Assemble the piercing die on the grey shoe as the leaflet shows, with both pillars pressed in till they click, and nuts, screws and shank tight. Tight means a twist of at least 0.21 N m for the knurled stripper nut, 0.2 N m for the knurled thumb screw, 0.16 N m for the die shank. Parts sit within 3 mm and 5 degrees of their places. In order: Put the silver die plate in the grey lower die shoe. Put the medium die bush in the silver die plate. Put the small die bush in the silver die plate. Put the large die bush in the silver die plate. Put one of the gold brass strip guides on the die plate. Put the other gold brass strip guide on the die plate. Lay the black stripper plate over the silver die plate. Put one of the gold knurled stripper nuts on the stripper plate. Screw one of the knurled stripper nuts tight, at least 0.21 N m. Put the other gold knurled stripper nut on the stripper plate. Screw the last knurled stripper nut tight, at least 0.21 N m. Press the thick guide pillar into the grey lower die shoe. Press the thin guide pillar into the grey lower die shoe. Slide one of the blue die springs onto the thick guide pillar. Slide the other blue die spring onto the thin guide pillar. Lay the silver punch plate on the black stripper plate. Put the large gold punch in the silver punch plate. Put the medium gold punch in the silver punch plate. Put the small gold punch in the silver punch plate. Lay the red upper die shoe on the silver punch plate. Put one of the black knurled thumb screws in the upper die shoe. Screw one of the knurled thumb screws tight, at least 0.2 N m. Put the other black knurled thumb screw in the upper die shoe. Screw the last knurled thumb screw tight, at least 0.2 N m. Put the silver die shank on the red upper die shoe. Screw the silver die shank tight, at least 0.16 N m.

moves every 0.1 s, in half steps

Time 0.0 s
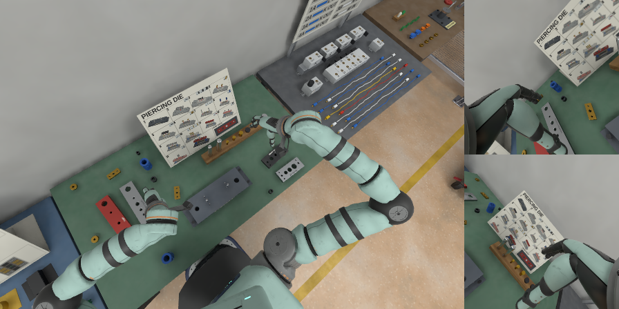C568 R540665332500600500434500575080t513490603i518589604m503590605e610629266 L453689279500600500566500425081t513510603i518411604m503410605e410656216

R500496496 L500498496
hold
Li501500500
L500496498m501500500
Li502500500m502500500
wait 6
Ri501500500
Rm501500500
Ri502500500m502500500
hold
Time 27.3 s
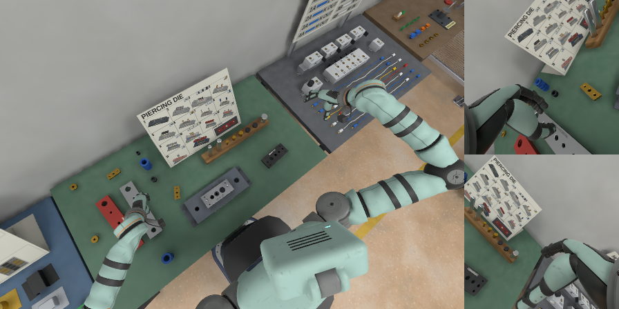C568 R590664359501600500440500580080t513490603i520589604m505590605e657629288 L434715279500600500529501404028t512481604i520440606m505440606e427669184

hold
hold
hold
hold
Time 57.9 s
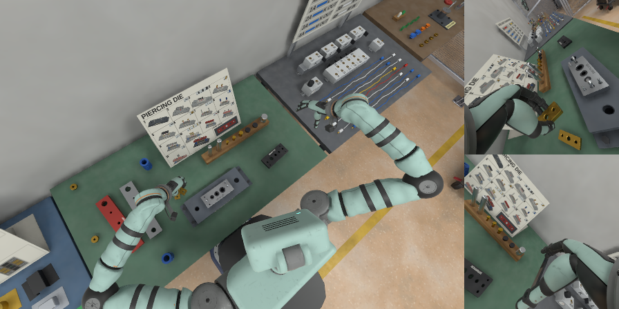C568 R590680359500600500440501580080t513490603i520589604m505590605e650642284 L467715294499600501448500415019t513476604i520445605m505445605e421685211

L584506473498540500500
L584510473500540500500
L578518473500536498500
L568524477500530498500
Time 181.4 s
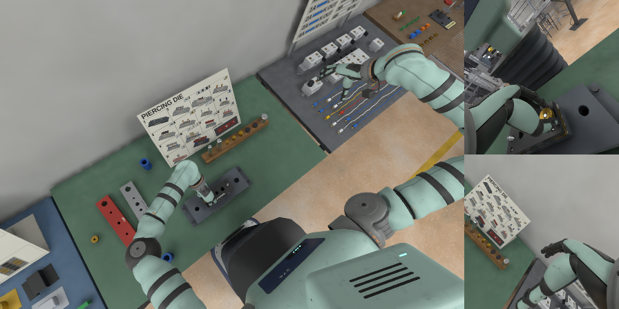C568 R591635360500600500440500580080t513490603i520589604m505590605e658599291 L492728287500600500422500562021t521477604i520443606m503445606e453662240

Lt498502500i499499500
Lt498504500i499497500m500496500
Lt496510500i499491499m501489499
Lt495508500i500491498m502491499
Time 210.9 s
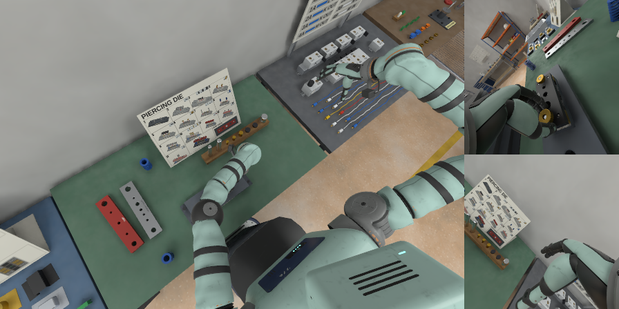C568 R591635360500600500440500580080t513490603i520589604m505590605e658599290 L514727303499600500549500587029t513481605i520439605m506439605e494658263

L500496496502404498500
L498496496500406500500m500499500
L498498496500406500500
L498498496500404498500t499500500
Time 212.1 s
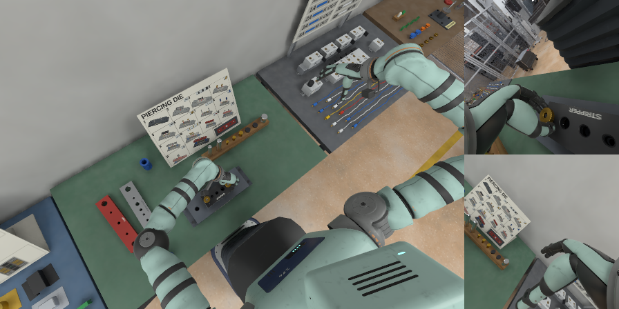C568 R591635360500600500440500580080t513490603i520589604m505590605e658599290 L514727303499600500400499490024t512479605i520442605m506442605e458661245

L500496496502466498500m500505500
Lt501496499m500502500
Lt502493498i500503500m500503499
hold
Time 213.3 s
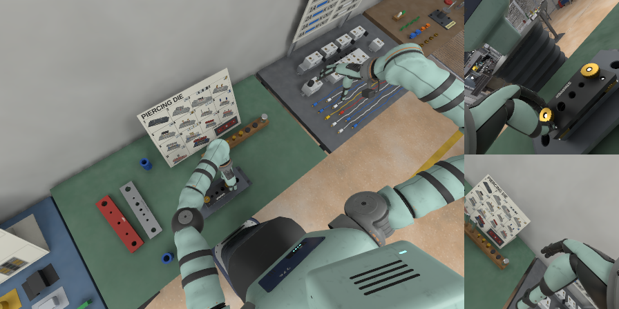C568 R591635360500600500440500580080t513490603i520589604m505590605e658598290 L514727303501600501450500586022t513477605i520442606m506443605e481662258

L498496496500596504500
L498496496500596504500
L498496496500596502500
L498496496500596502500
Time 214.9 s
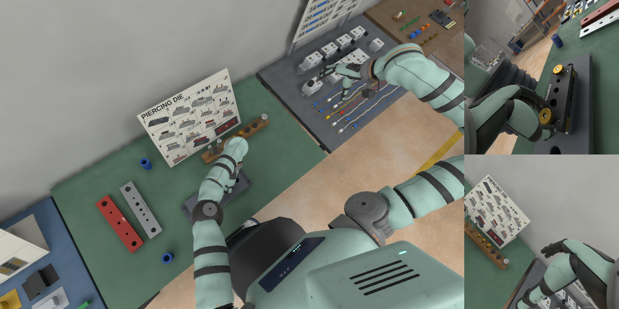C568 R591635360500600500440500580080t513490603i520589604m505590605e658598290 L514727303499600500496500600033t513484604i520438605m506438605e494658263

L498498496500406498500
L498498496500406500500e432518475
L500498496502404498500
L500496496502404498500
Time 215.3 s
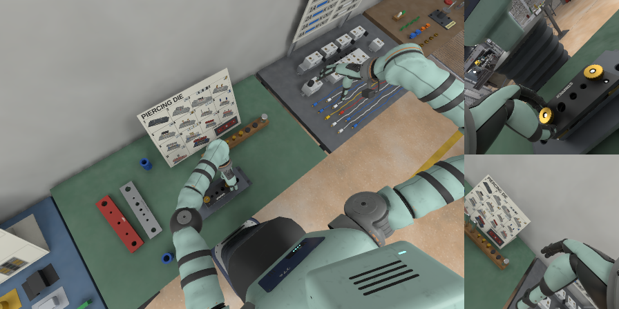C568 R591635360500600500440500580080t513490603i520589604m505590605e658598290 L514727303499600500430499572033t513484604i520438605m506438605e480661258

L498496494500406498500
L498498494502404498500
L500498496502404498500t500495500i500505500m500505500e420500445
L500496496502404498500
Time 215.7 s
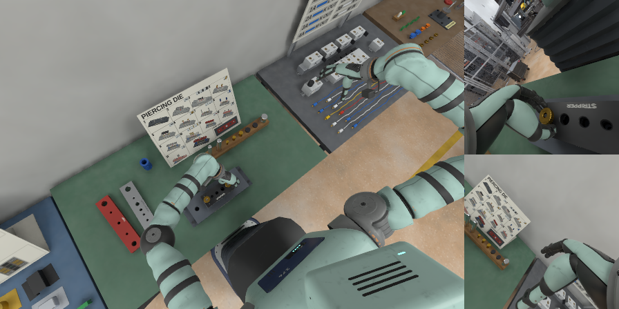C568 R591635360500600500440500580080t513490603i520589604m505590605e658598290 L514727303499600500400499507029t513482604i520440605m506440605e461662247

L500496496502428498500i500505500m500505500
L502496496502466498500t500496500i500501500m500505500
L500498496502492498500i500499500m499500500
L500498498t500501500i500501500m500501500
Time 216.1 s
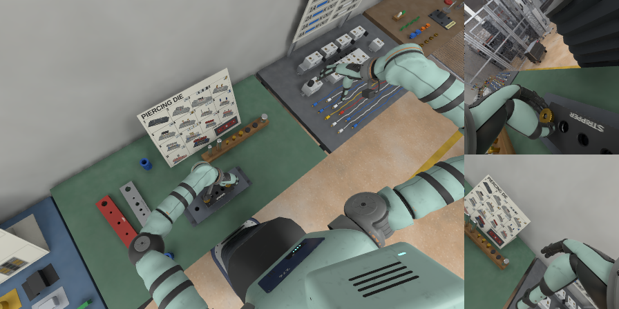C568 R591635360500600500440500580080t513490603i520589604m505590605e658599290 L514727303500600500402500482025t513479604i520441605m505443606e455661242

Lt501496499i500503499m500502498
L500498496500522500500i500504499m500504499
L500498496500562502500t500495499
L500496496500588502500
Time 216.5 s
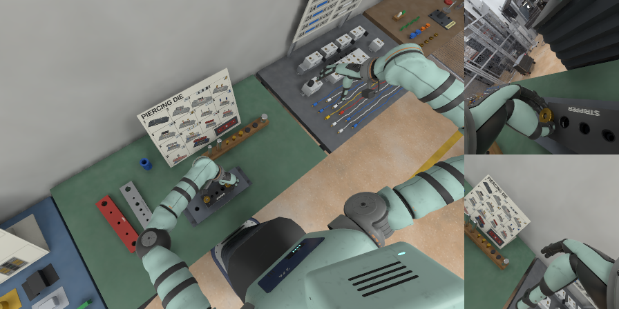C568 R591635360500600500440500580080t513490603i520589604m505590605e658599290 L514727303499600500401499513023t513478604i520443605m505444605e459662245

L500496498500596500500
L500498498500596500500
L498496498500596500500e592488553
L498496498500596502500
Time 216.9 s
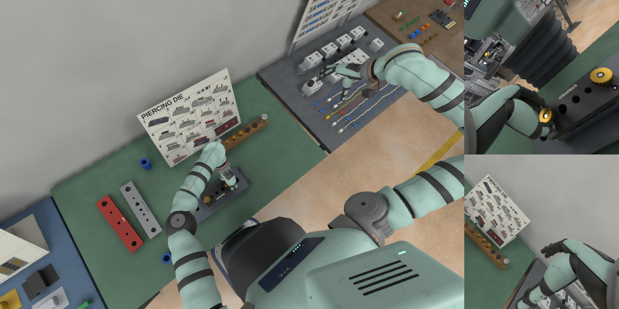C568 R591635360500600500440500580080t513490603i520589604m505590605e658598290 L514727303501600500434501576022t513478604i520443605m505444606e476662256

L500496498502596504500
L498496496502596502500i499503500
L498498496500598502500
L498496498500598504500
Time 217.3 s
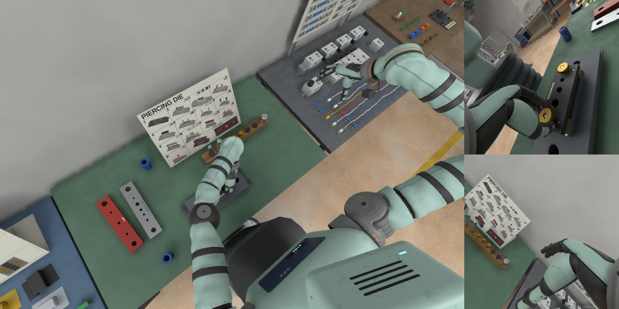C568 R591635360500600500440500580080t513490603i520589604m505590605e658598290 L514727303501600500503500600022t513478604i520443605m505444606e492661262

L498496498502596504500
L498496498502594502500e504490504
L498498498500596502500e494484504
L498498498500596502500t500498500i500501500m500502500
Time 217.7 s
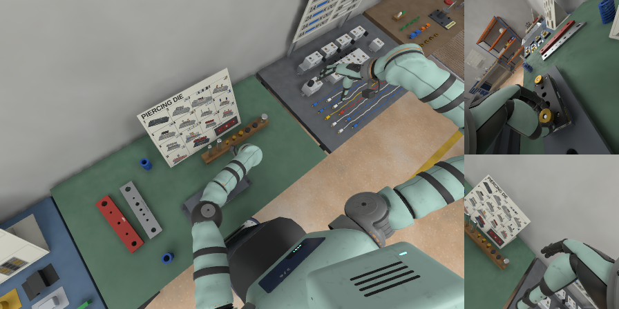C568 R591635360500600500440500580080t513490603i520589604m505590605e658599290 L514727303500600500569500572022t513478604i520443605m505444606e494660263

L498496498500594500500t501500500i500499500m500500501e470502494
L498496498500550500500t500501500i500498500m500499500
L498498496500474500500t500501500i500497500m500498500
L500498496502422500500t500502500i500497500m500497499
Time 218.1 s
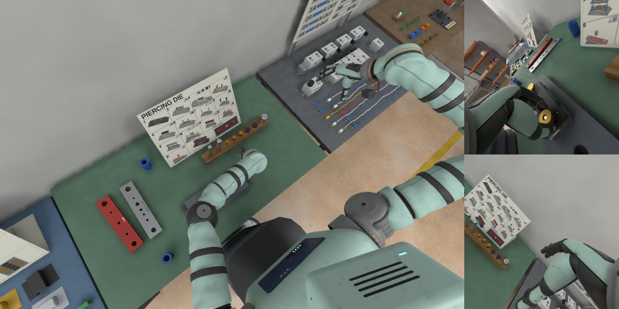C568 R591635360500600500440500580080t513490603i520589604m505590605e658598290 L514727303500600500578500563027t513481604i520441606m505442606e491659262

L502496498502404500500t500502500i500497500m500497500
L502496498500402498500t500503500i500497500m500497500
L500498496500404498500t500501500m500497500
L498498496500404500500t500501500
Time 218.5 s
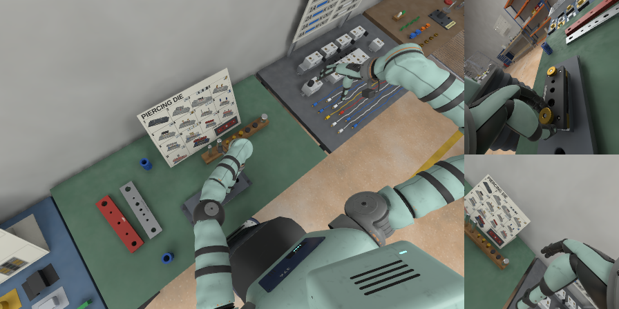C568 R591635360500600500440500580080t513490603i520589604m505590605e658598290 L514727303500600500515500599032t513483604i520438606m505438606e495658263

L498496496500406500500
L498496496502406498500
L498498496502406498500e426518475
L498498496500404498500
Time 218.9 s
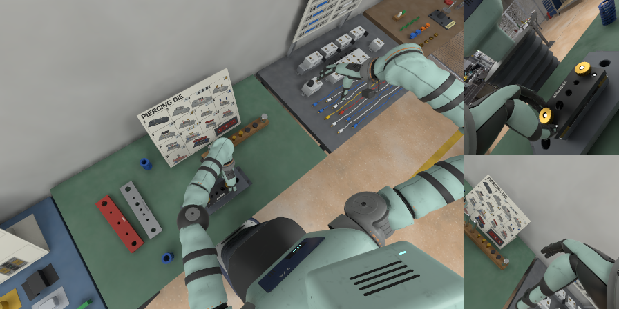C568 R591635360500600500440500580080t513490603i520589604m505590605e658598290 L514727303499600500445499583033t513483604i520438606m505437606e484660260

L498496496500404498500
L500496494502404498500
L500498494502404498500
L500498496502406498500t500495500i500506499m501506499
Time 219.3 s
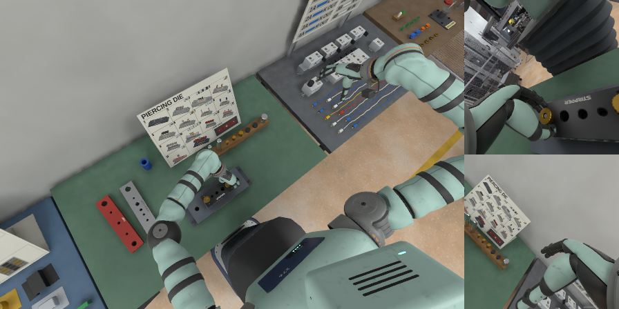C568 R591635360500600500440500580080t513490603i520589604m505590605e658598290 L514727303499600500403499525033t513483604i520438606m505438606e465663250

L500496496502406498500i500506499e432492449
L500496496502426498500i500505500m500506500
L500496496502466498500t500496500i500499500m500505500
Lt500501500i500499500m499500500
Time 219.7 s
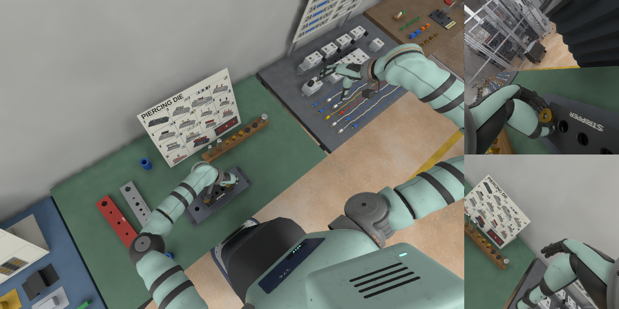C568 R591635360500600500440500580080t513490603i520589604m505590605e658598290 L514727303500600500402500482024t512479605i520442605m505443606e455661242

Lt501497500i500502500m500502499
Lt501497499i500502500
L500498496500522500500t501496499
L500498496500560500500t500496499i500502499m500503499
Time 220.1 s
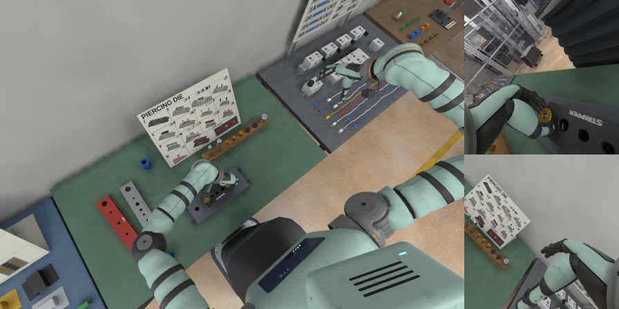C568 R591635360500600500440500580080t513490603i520589604m505590605e658598290 L514727303500600500400500495023t513478604i520442605m505443605e456662243

L500498498500586500500
L500496498500596500500
L500496498500596502500t499496499i499502500
L500496498500596502500i499503500
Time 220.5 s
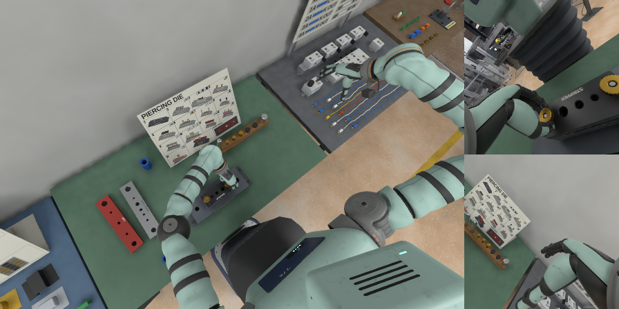C568 R591635360500600500440500580080t513490603i520589604m505590605e658598290 L514727303500600500422500562023t513478604i520442605m505443605e471663253

L500496496500596502500t499495499
L500496496502596502500m500504499
L498496498502596502500
L498496498500598504500m500503499
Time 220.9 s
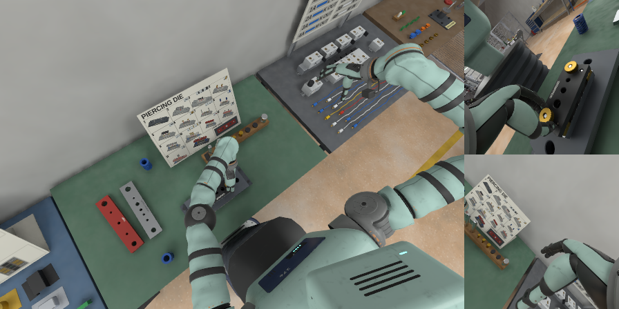C568 R591635360500600500440500580080t513490603i520589604m505590605e658598290 L514727303501600500483500599022t513478604i520443605m505443605e489662261

L498496496500598504500
L498496498502596502500e520494506
L498496498502594502500t500496499e502488506
L498496496500594502500t500496499e492488504
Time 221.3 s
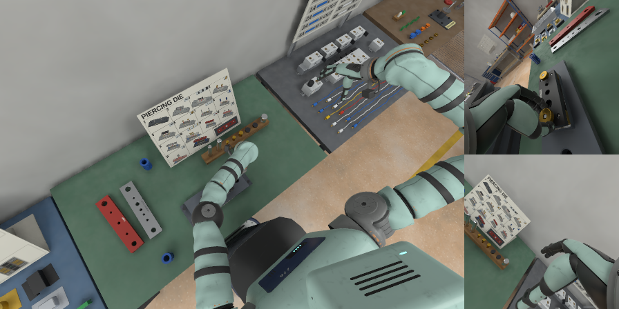C568 R591635360500600500440500580080t513490603i520589604m505590605e658598290 L514727303500600500554500584022t512478604i520443605m505443605e494661262

L498498496500596502500t500498500i500501500m500502500
L498498498500596502500t500499500i500499500m500499500e472500494
L498496498500550500500t501500500i500498500
L500496496500474500500t500501500i500497500m500498500
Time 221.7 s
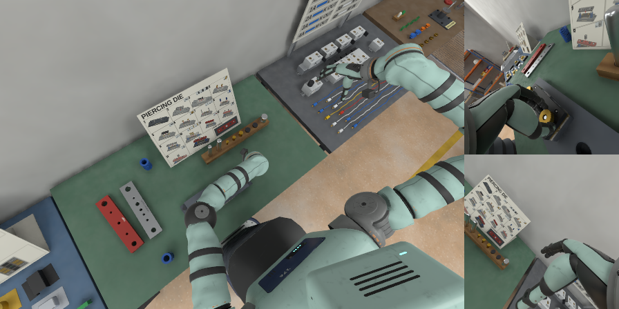C568 R591635360500600500440500580080t513490603i520589604m505590605e658598290 L514727303500600500586500550025t513480605i520442605m505442605e490660262

L500498496502422500500t500501500i500497500m500497500
L500498498502404500500t500502500i500497500m500496500
L500496498500402498500t500503500i500497500
L500496496500404498500t500502500m500498500
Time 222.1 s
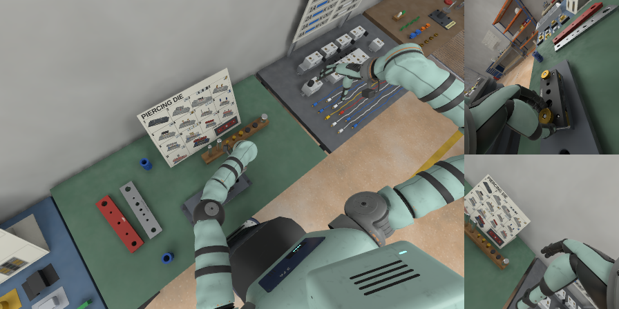C568 R591635360500600500440500580080t513490603i520589604m505590605e658598290 L514727303500600500532500595031t513482605i520438605m505439605e495658263

L498496496502404500500
L498496496502404500500t500501500
L500498496500406498500
L500498496500406498500e432520475
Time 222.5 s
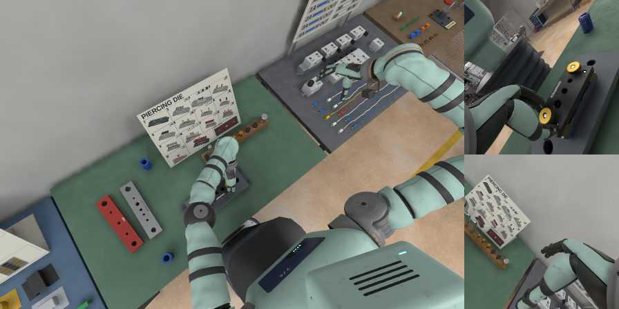C568 R591635360500600500440500580080t513490603i520589604m505590605e658598290 L514727303499600500461499592033t513483605i520438605m505438605e489659262

L498498496500404498500
L498496496502404498500
L498496496502404498500
L498498496502406498500
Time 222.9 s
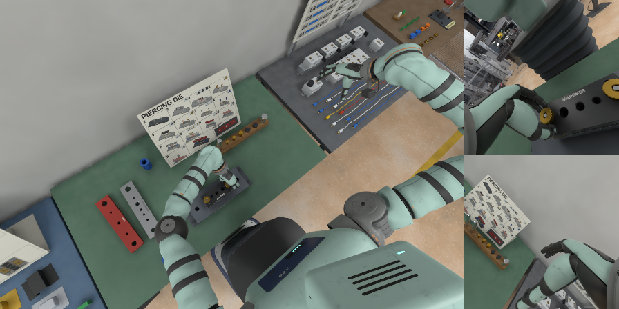C568 R591635360500600500440500580080t513490603i520589604m505590605e658599290 L514727303499600500409499542033t513483605i520438605m505438605e470662253

L500498496502406498500t500494500i500505500m500505500e424502445
L500496496502404498500
L500496494502426498500i500505500m500505500
L502496494502466498500t500495500i500501500m500505500
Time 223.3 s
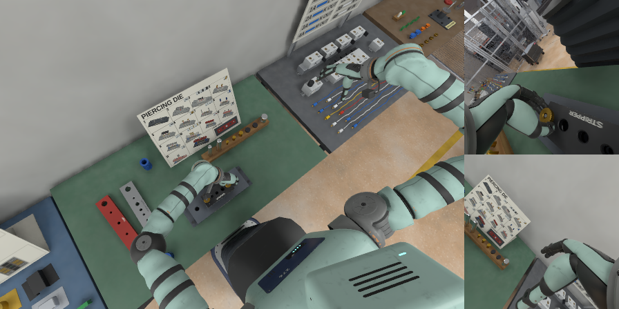C568 R591635360500600500440500580080t513490603i520589604m505590605e658598290 L514727303499600500401499483024t512478605i520442606m505442606e456662243

Lt500500499i500501500m500501500
L500498498502500498500t501496499i500502500m500502499
Lt501495498i500503499
Lt501495499
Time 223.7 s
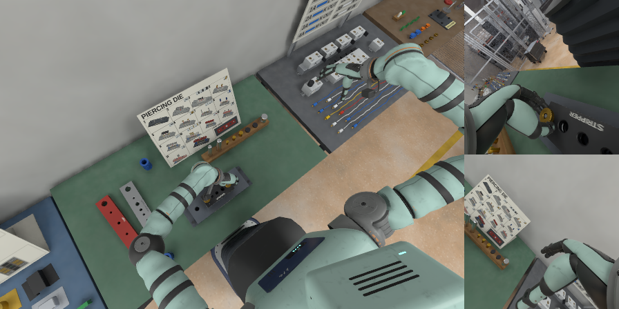C568 R591635360500600500440500580080t513490603i520589604m505590605e658598290 L514727303500600500402500482023t513478604i520443605m505443605e455662242

L500498496500522500500m500502499
L500498498500562502500
L500496498500588502500
L500496498500594500500
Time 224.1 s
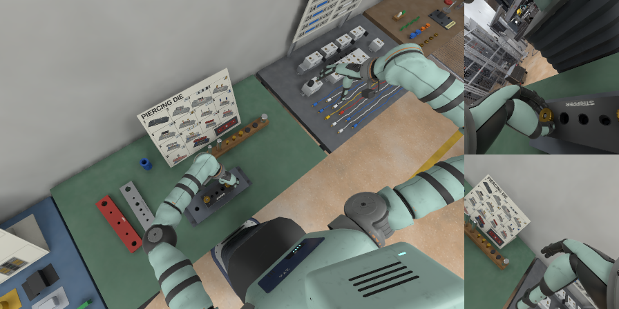C568 R591635360500600500440500580080t513490603i520589604m505590605e658598290 L514727303500600500405500530022t513478604i520443605m505443605e462663248

L500496498500596500500t500495499m500503499
L500496496500598502500t499495499i499503500e592486555
L500496496500598502500
L500496498500596502500
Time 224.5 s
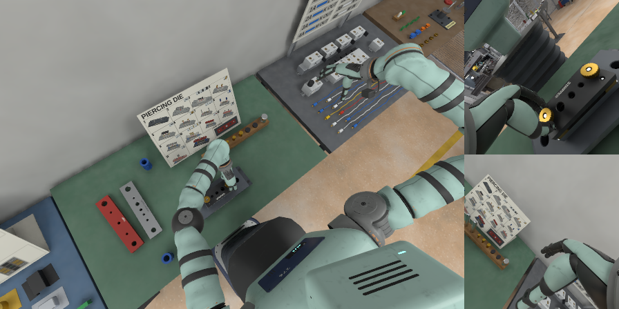C568 R591635360500600500440500580080t513490603i520589604m505590605e658598290 L514727303501600500449500586022t513478604i520443605m505443605e481662258

L500496498500596502500
L498496496502596504500
L498496496502598504500
L498496496500598502500e526494506
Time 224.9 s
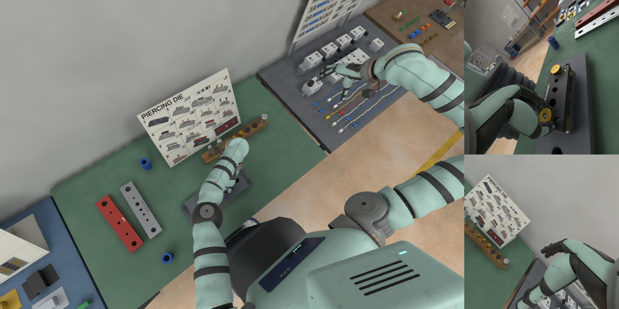C568 R591635360500600500440500580080t513490603i520589604m505590605e658598290 L514727303501600500521500598022t513478604i520443606m505443605e494661262

L498496498500596502500
L498496498502596502500e492492502
L498496496502594502500t500497500i500501500m500502500
L498496496500594502500t501500500i500499500m500501500e472498496
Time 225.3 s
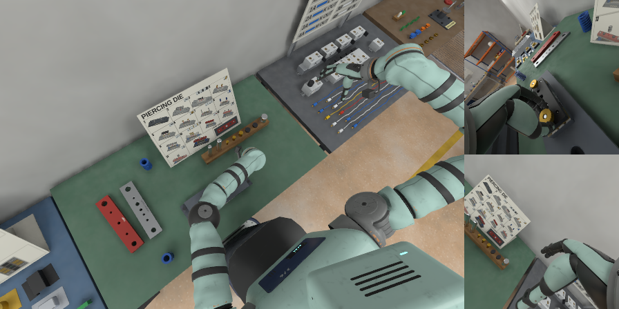C568 R591635360500600500440500580080t513490603i520589604m505590605e658598290 L514727303500600501581500559023t513479605i520443606m504443605e492660262

L498498498500552500500t500501500m500499500
L498498498500474500500t500501500i500498500m500498500
L500498496500420500500t499501500i500497500m500497500
L500496498500404500500t500502500i500496500m500496500
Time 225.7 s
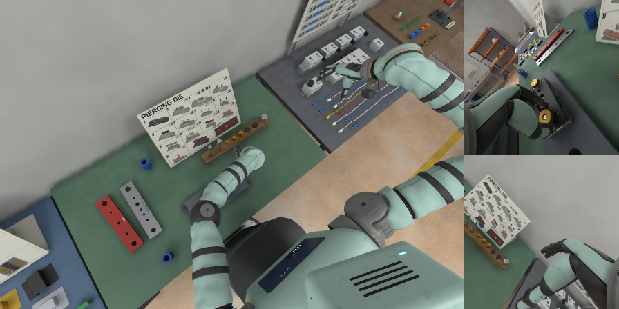C568 R591635360500600500440500580080t513490603i520589604m505590605e658598290 L514728303499600500565500576028t513481605i520441606m504441605e493659263

L500496498502402498500t500503500
L500496496502404498500i500497500
L498496496500404498500i500499500
L500498496500404498500m501499500
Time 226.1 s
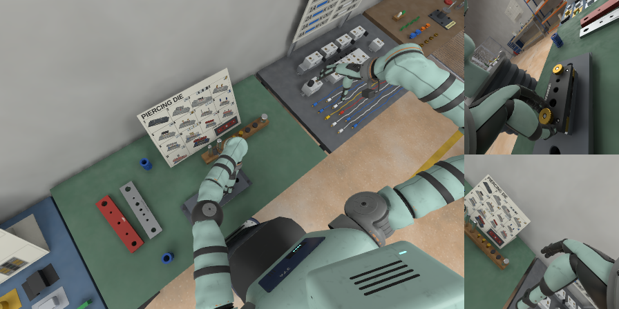C568 R591635360500600500440500580080t513490603i520589604m505590605e658598290 L514727303500600500496500600033t513483605i520438606m505439605e494659263

L500498496500406500500
L498496496500406500500e432518477
L498496496502406498500
L498498496502404498500
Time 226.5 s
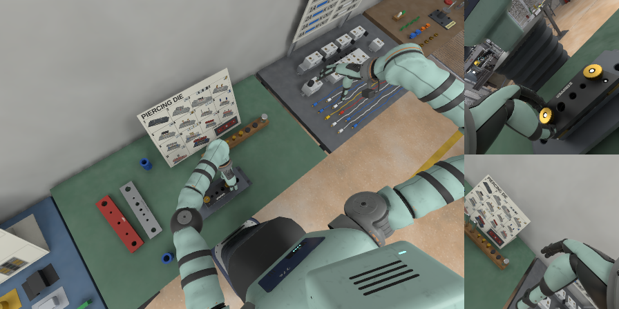C568 R591635360500600500440500580080t513490603i520589604m505590605e658598290 L514727303499600500431499572033t513484605i520438606m505438605e480661258

L500498494500404498500
L500498494502404498500
L500498496502404498500t500494500i500506500m500505500e420502445
L500496496502406498500
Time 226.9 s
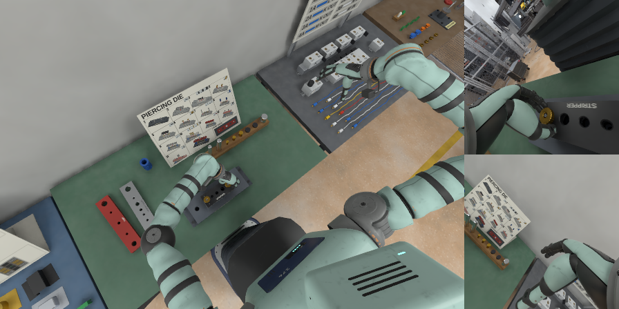C568 R591635360500600500440500580080t513490603i520589604m505590605e658598290 L514727303499600500400499507029t513481605i520440606m506440605e461663247

L500496496502428498500t500494500i500506500m500505500
L500496496502466498500t500495500i500504500m500505500
L500498496502492498500t500500499i500501500m500506500
Lt501497499i500503499m500502499
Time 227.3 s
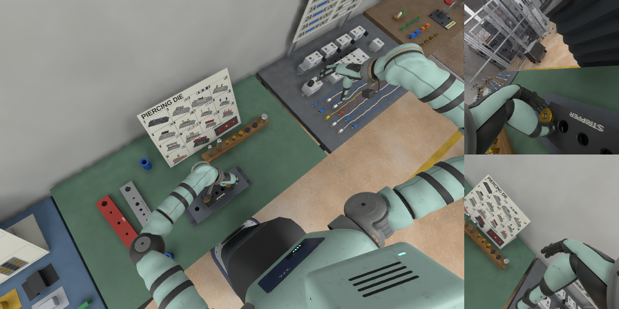C568 R591635360500600500440500580080t513490603i520589604m505590605e658599290 L514727303500600500402500482023t512479605i520443606m506444606e455662242

Lt501493498i500505498m500502498
Lt501494499i500503499m500500499
hold
Lm500502499
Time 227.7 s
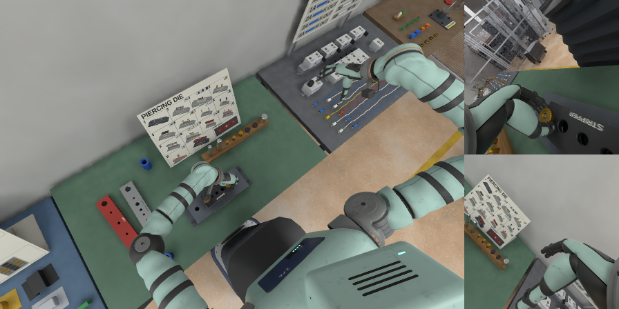C568 R591635360500600500440500580080t513490603i520589604m505590605e658599290 L514727303500600500402500482023t512478604i520443605m506443605e455662242

L498498496
hold
hold
Li499504499
L500496496500506500500
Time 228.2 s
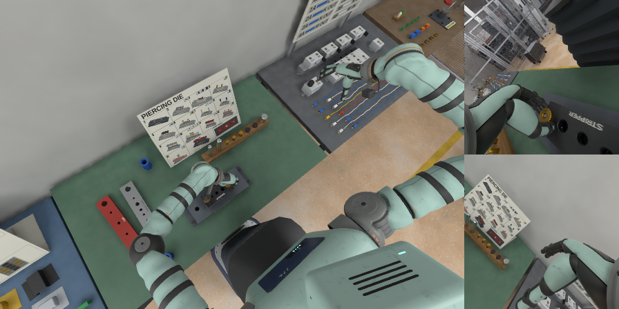C568 R591635360500600500440500580080t513490603i520589604m505590605e658599290 L514727303500600500401500483022t512478604i520443605m506443605e455662242

L500498496500540502500
L498498496500578502500
L500496498500594500500t501495499
L500496498500596500500m500504499
